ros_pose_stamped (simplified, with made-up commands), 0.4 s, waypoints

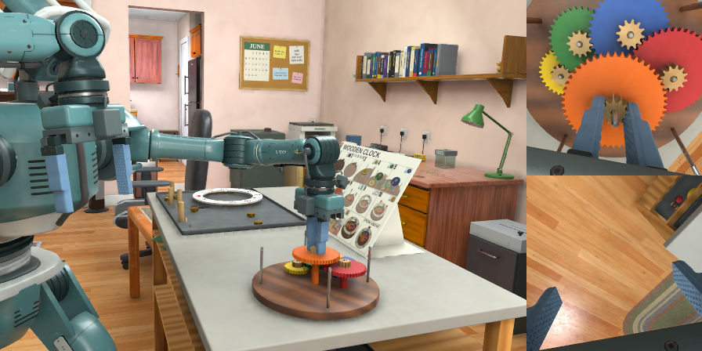R 363 -199 283, 12 0 -99, 0 100 0, 110. L 569 236 104, 0 0 -100, 81 -58 0, 20. Base. Camera 794 -694 424, -35 92 -17, 93 36 3
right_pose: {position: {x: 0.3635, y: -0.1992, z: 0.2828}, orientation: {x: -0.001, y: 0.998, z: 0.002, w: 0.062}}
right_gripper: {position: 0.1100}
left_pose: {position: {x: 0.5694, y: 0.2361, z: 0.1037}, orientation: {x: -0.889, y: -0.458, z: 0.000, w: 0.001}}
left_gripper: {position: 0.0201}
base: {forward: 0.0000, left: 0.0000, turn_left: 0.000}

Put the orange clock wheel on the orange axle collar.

left_pose: {position: {x: 0.5696, y: 0.2361, z: 0.0932}, orientation: {x: -0.889, y: -0.458, z: 0.000, w: 0.001}}
left_gripper: {position: 0.0311}
